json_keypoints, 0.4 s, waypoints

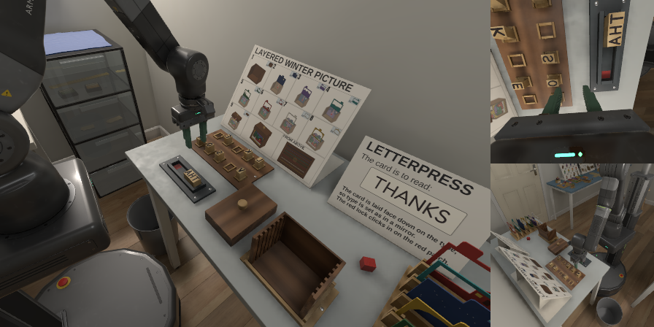R 466 54 840, 0 -1 -100, -99 -13 0, 41. Base. Camera 225 -503 1286, 46 59 -66, 82 -57 6
{"arm": {"points": [465.9, 55.0, 960.4, 496.1, 57.9, 840.4, 435.7, 50.2, 840.4]}, "base": [0.0, 0.0, 0.000]}

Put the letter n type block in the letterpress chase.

{"arm": {"points": [498.3, 96.5, 957.8, 528.8, 100.1, 837.9, 468.4, 92.4, 837.7]}, "base": [0.0, -0.1, 0.000]}
